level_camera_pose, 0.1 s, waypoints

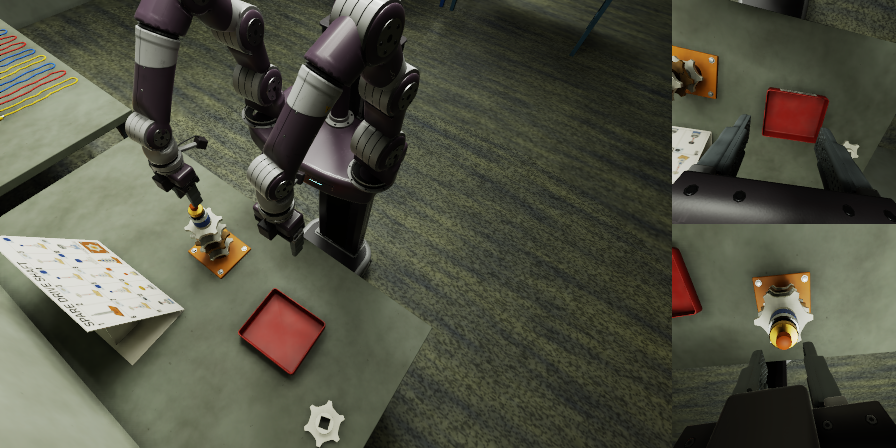R -354 687 491, 0 100 0, -85 0 52, 42. L -94 649 348, -1 100 0, 82 1 -57, 71. Base. Camera 1001, 4 85 52, 100 -4 0
R412672373500600500415500552042 L477662337499600500582501443071 B500500500

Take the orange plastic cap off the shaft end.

R411678372500600500415500552042 L477662337500600500582500443071
